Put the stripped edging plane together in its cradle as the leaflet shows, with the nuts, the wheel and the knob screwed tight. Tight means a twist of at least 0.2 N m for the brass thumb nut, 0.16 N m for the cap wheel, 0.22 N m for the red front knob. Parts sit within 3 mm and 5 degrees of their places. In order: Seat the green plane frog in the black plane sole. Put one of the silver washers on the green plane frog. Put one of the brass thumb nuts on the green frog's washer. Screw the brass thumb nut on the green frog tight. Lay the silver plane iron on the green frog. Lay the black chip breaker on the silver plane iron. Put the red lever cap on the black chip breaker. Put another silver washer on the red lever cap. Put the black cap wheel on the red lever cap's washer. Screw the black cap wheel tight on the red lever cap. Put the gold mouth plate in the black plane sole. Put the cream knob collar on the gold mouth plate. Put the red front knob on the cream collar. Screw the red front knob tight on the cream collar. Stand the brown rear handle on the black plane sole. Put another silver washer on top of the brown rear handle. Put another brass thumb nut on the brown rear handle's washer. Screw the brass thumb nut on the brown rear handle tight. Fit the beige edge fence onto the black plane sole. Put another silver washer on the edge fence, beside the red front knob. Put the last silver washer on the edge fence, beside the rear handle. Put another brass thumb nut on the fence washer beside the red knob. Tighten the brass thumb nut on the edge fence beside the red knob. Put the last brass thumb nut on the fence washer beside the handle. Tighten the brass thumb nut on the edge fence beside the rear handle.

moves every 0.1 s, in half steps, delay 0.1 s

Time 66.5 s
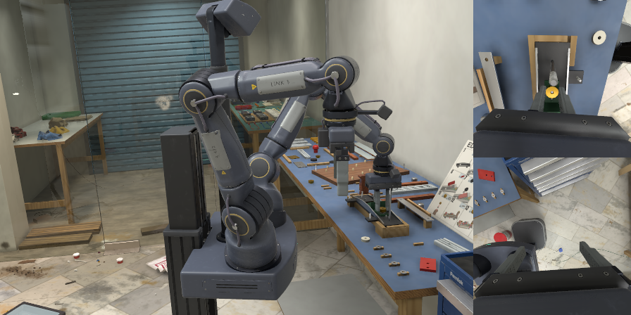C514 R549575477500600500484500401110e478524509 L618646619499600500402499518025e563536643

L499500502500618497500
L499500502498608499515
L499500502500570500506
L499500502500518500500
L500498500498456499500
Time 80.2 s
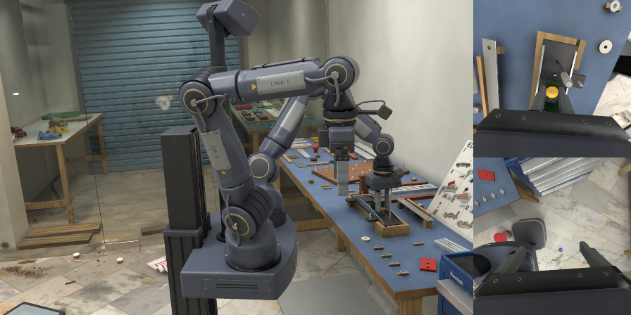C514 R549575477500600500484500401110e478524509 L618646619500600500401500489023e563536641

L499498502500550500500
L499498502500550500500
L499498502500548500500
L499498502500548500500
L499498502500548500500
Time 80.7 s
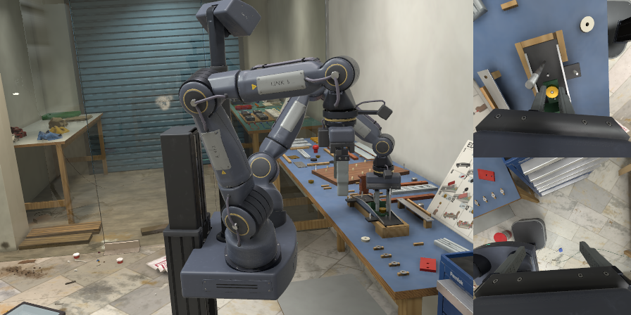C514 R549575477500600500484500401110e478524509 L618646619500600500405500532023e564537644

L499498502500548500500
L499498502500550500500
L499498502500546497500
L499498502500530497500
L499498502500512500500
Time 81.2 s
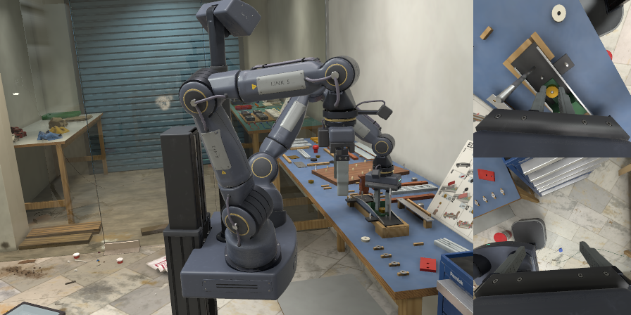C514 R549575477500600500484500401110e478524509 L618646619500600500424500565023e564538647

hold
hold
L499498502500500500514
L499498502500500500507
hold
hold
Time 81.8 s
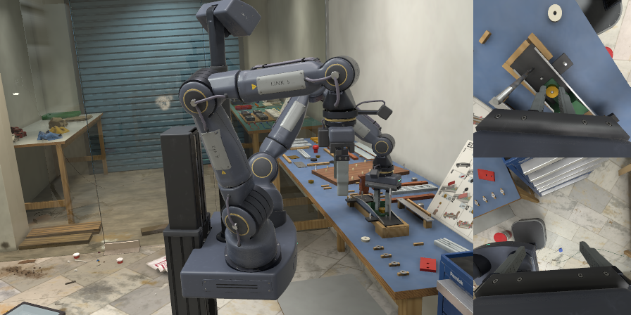C514 R549575477500600500484500401110e478524509 L618646619500600500425500566037e564538647

L497500500500492500500
L498500499500460500500
L497498498500422500500
L498498499500400500500e494488468
L497498500500396500500
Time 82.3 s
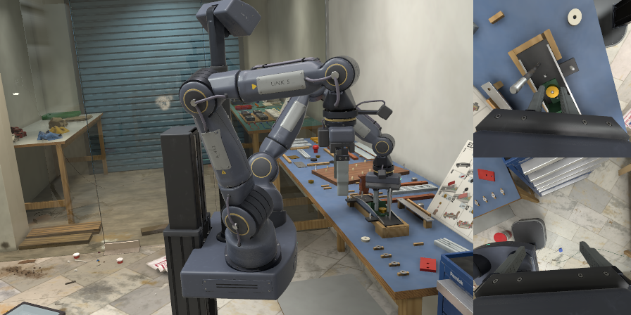C514 R549575477500600500484500401110e478524509 L618646619500600500404500527030e563536644

L497500500500396500500
L497500500500398500500
L499498502500396500500
L499498502500404500492
L499498502500440500500
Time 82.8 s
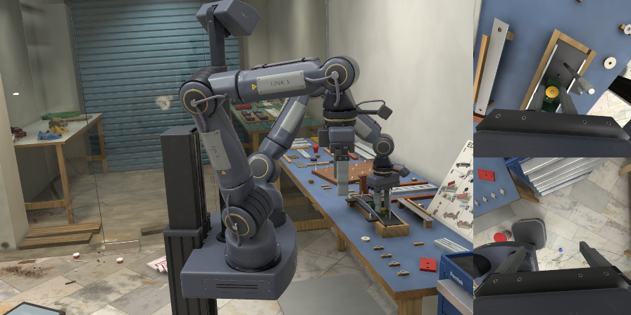C514 R549575477500600500484500401110e478524509 L618646619500600500419500441030e562534636

L497500500500480500500
L497498500500516500500
L499498502500536500500
L500498500500546500492
L500498500500548500500
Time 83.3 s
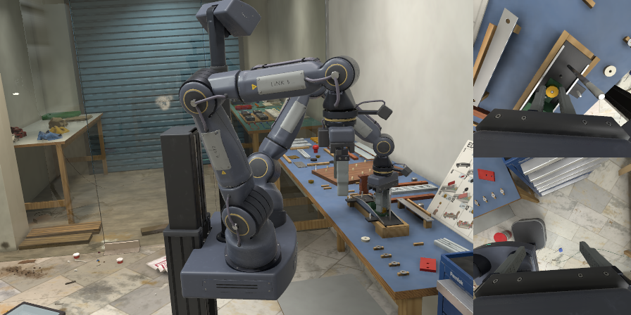C514 R549575477500600500484500401110e478524509 L618646619500600500414500449025e563535637

L500498500500546500500
L499498502498544499500
L499498502498534499500
L499498502501524498500
L499498502501518498500
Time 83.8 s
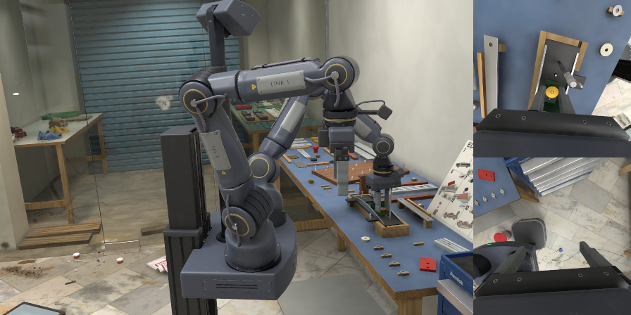C514 R549575477500600500484500401110e478524509 L618646619500600500402500481025e563535640

L499498502500516500500
L499498502500516500500
L499498502500516500500
L499500502500526500500
L499500502500536500500
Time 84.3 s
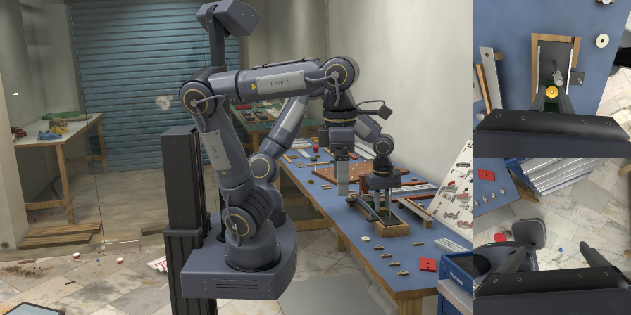C514 R549575477500600500484500401110e478524509 L618646619499600500400499499024e563536641

L500500500501544498500
L498500499501546498500
L498500499498548499500
L499500502498546499500
L499498502500482500500
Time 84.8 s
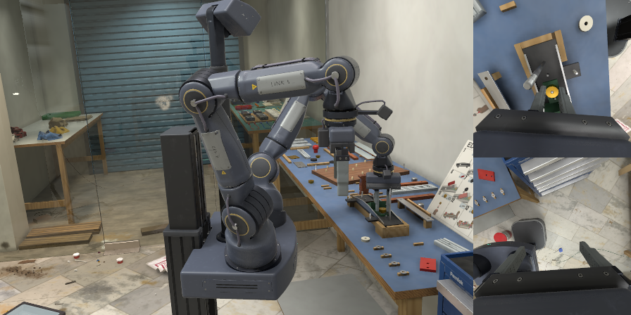C514 R549575477500600500484500401110e478524509 L618646619500600500406500533025e563537644

hold
hold
hold
hold
L498498499500540500500
L498500499501572498500
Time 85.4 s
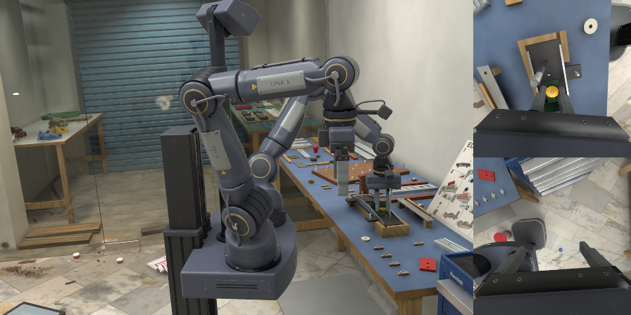C514 R549575477500600500484500401110e478524509 L618646619500600500402500520024e563537644

L497500500500560497500
L497500500498526499500
hold
hold
L498498499500500500515
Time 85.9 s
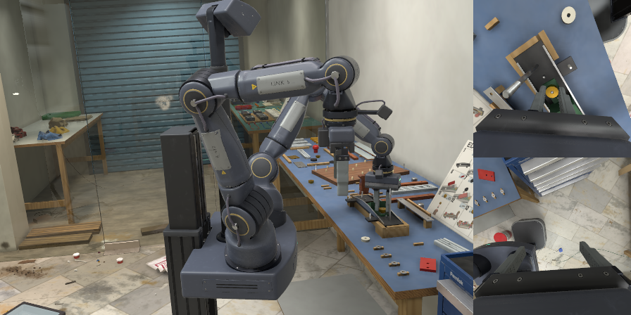C514 R549575477500600500484500401110e478524509 L618646619500600500414500551025e563537646

L498498499500500500505
hold
hold
L499500502500500500492
hold
L499496502
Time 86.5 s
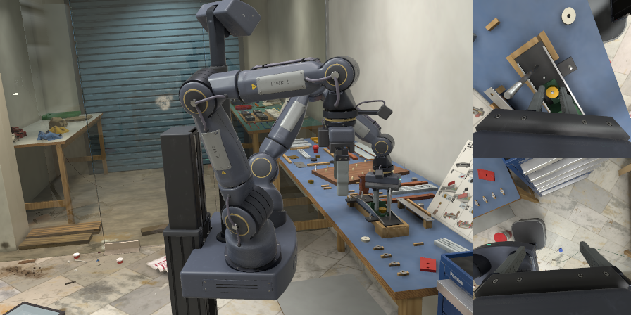C514 R549575477500600500484500401110e478524509 L618646619500600500414500551030e563537646

L497484500
L497472500
L496466502
L495468506500498500500
L483468522500490500500
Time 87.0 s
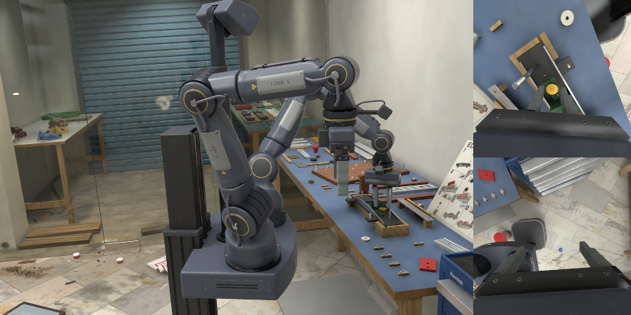C514 R549575477500600500484500401110e478524509 L617641619501600500414501551032e560535647

L469464540500482500500
L451454566500472500503
L438448583502464501500
L431444593500460500500
L428444593499460502500
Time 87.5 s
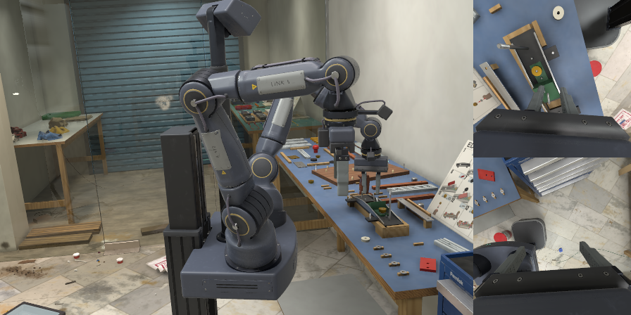C514 R549575477500600500484500401110e478524509 L605629636501600500404501527035e541528653

L429444595499460502495
L429444595502458501500
L433446590502460501500
L439450579502466501505
L451458566500472503500
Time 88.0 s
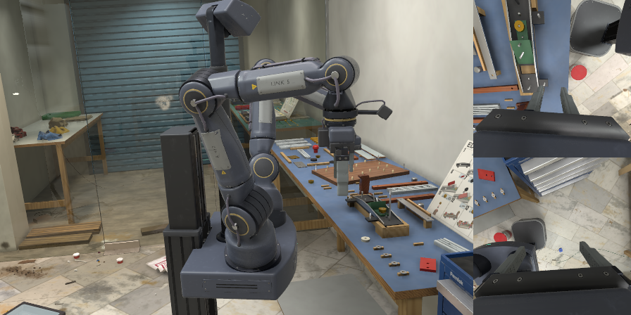C514 R549575477500600500484500401110e478524509 L590616657501600500400501496030e517524655

L462466552500478503500
L474478533502484501500
L483486522500490500500
L491494511500496500500
hold
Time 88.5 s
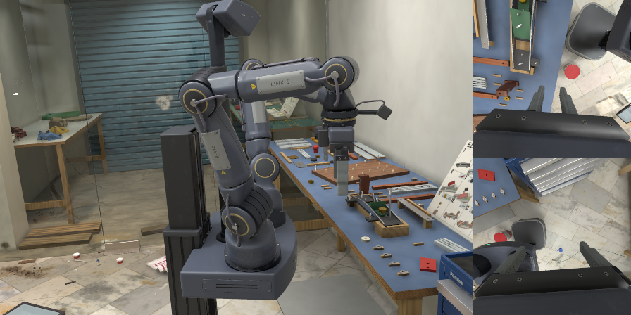C514 R549575477500600500484500401110e478524509 L582610667500600500402500481030e510524654

hold
hold
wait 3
L500500497
hold
hold
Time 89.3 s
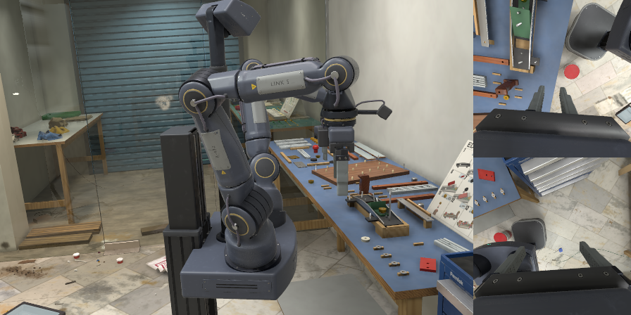C514 R549575477500600500484500401110e478524509 L583610667500600500402500481030e510524654

L499498502
hold
B494500500
B482500500
B468500500
B457500500
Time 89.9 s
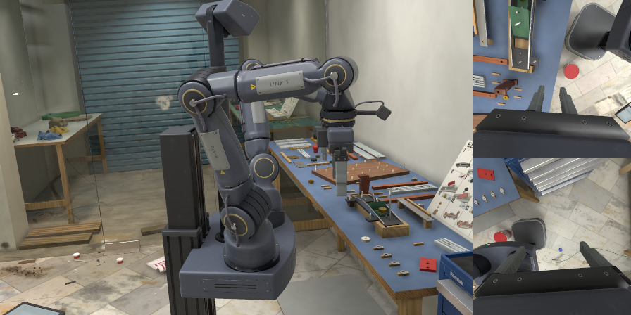C514 R546575478499600500484500401110e472524510 L579610667499600500402499481030e504524655

B447501500
B439501500
B433501500
B431500500
B433500500
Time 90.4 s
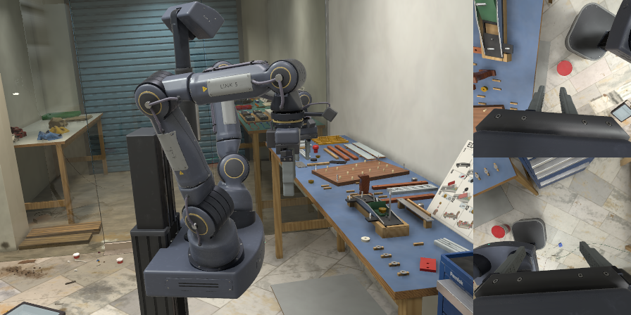C514 R515575483500600500484500401110e441524515 L549610673500600500402500481030e473524661

B437500501
L501500498 B443501501
B451501500
B461500500
B474500500
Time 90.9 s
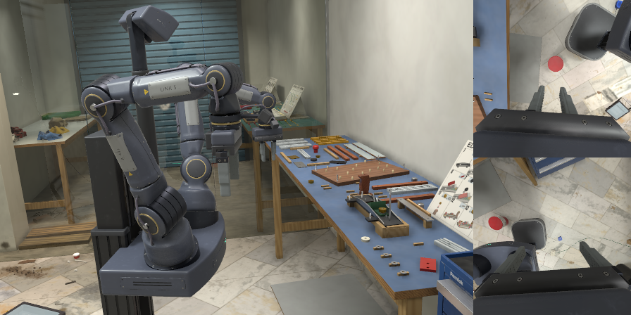C514 R486574488500600500484500401110e414524519 L520610678500600500402500481030e446524665

B487500500
B493504507
B490511524
B481519542
B473525555
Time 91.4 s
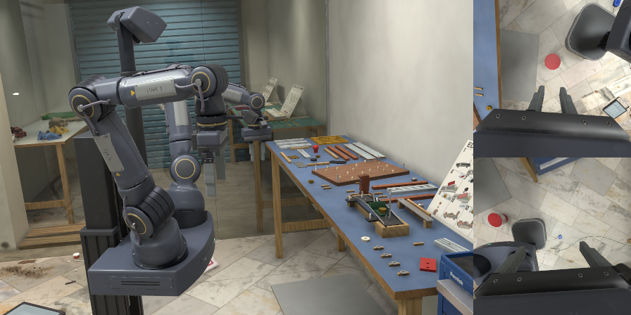C514 R486575496499600501490500400110e412524524 L508610687499600500403500475030e435524671

B468529563
B469528563
B474525555
B482517539
B491509520
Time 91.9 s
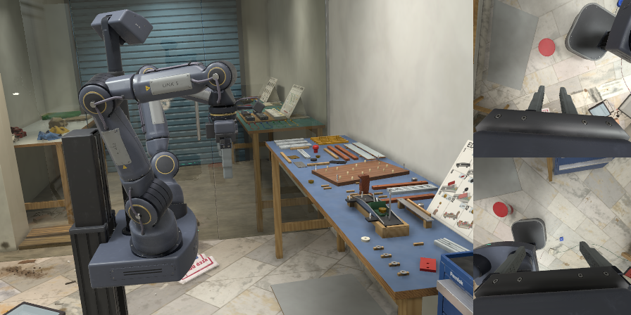C514 R489574523500600500509500400110e413524537 L476610715500600500409500458030e407524686

B498505505
B501509499
B500516499
B500525500
B500532500
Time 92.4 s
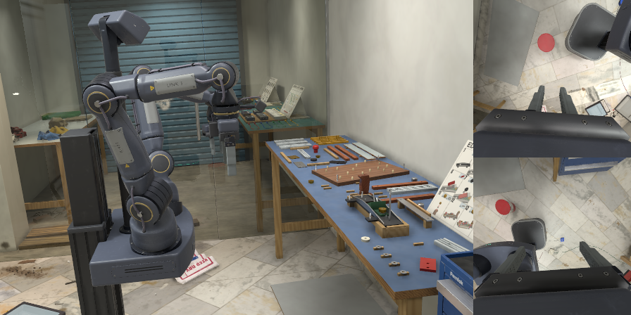C514 R490575529500600500511500401110e413524543 L472610721500600500410500456030e405524692

B500539500
B500545500
B500551500
B500557499
B500562500
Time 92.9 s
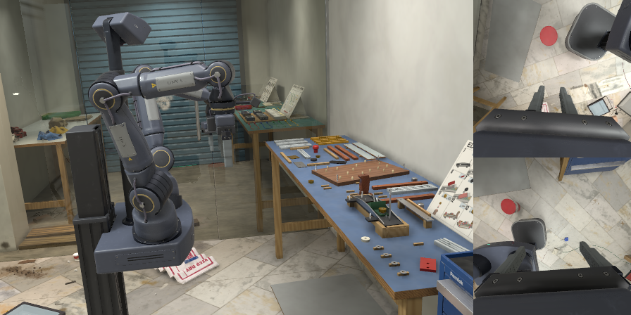C514 R487575554500600500511500401110e410524567 L470610746500600500410500456030e403524716

B500566500
B500569500
B500572500
B500574500
B500575500
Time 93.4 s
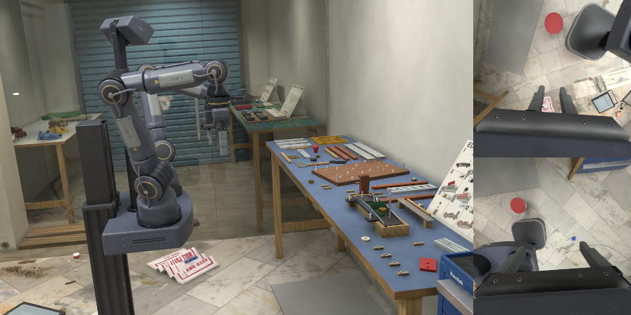C514 R483575586500600500511500401110e406524602 L466610778500600500410500456030e399524751

B500578500
B500576500
B500577500
B500576500
B500573500
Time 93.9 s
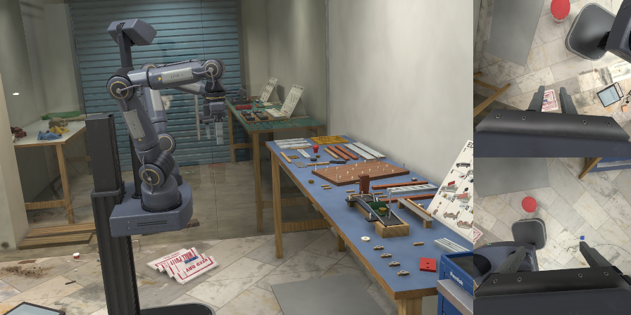C514 R479575625500600500511500401110e402524641 L462610817500600500410500456030e395524790

B500570500
B500565500
B500561500
B500555500
B500550500
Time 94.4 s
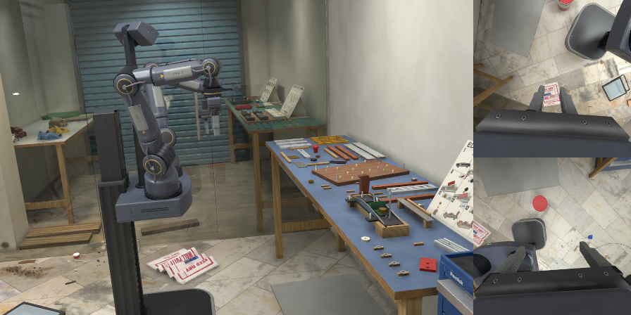C514 R475574662500600500511500401110e399524673 L458610854500600500410500456030e391524822

B500546500
B500540500
B500532500
B500523500
B500516500
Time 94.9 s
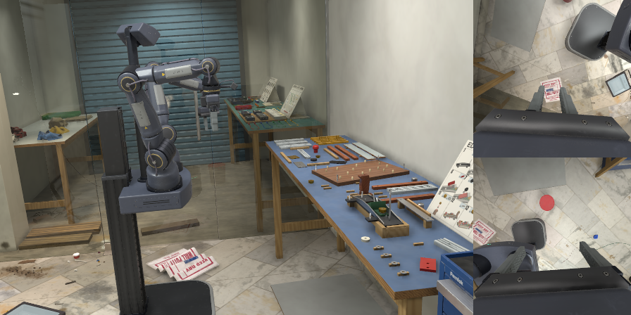C514 R473574680500600500511500401110e397524692 L456610872500600500410500456030e390524841

B500509500
B503505500
B511505500
B522510500
B533517500
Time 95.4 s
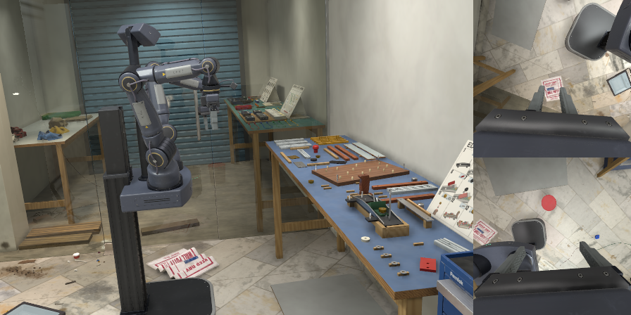C514 R475574683500600500511500401110e400524697 L458610875500600500410500456030e393524846

B543522500
B552526500
B557527500
B561530500
B560530500
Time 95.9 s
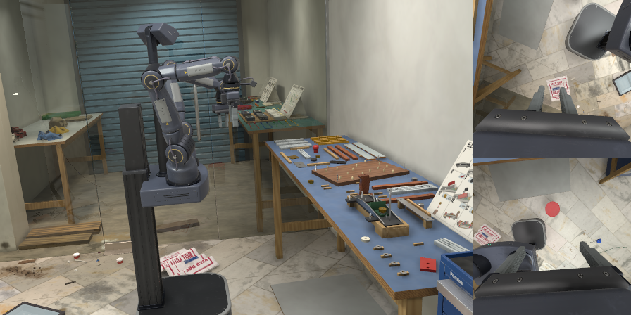C514 R499575699500600500511500401110e425524713 L482610890500600500410500456030e418524862

B558529500
B554526500
B547523500
B537519500
B526514500
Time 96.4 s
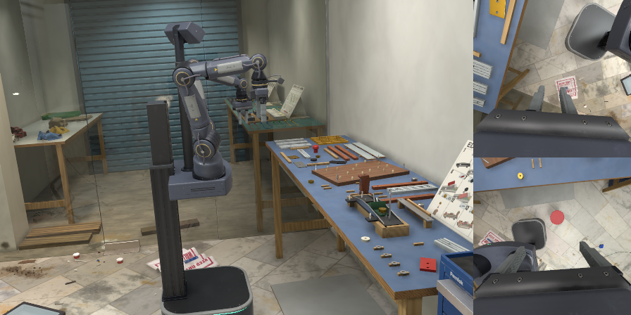C514 R525575715499600500511500401110e449524728 L508610907499600500410499456030e442524877

B516508500
B509501500
B515495500
B529489500
B543485500
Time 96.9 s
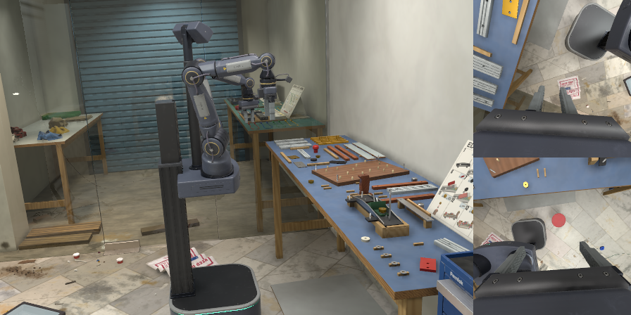C514 R532574718500600500511500401110e459524729 L515610910500600500410500456030e451524878

B552483500
B551483500
B546485501
B532489501
B517495500
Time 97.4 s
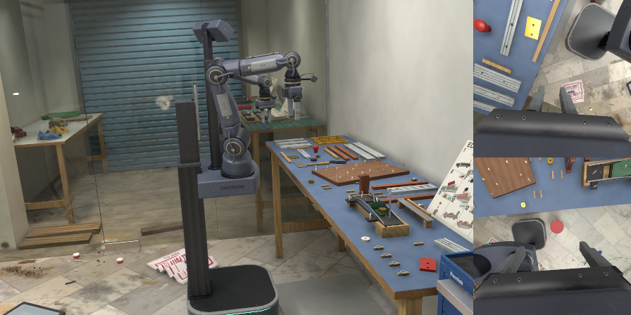C514 R559575712499600500511500401110e483524724 L541610904499600500410500456030e475524873

hold
hold
hold
hold
hold
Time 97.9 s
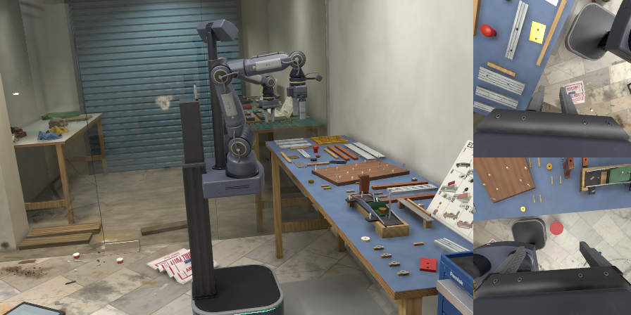C514 R560575712500600500511500401110e484524724 L543610904500600500410500456030e477524873

hold
hold
E495500
E475500
E444500
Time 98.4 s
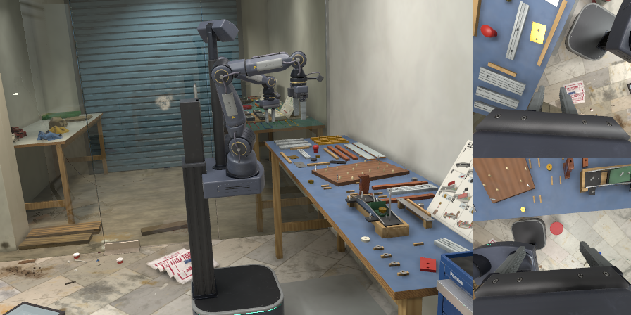C514 R561575712500600500511500401110e484524724 L543610904500600500410500456030e477524873

E409499
E379499
E364499
E362500
E378500
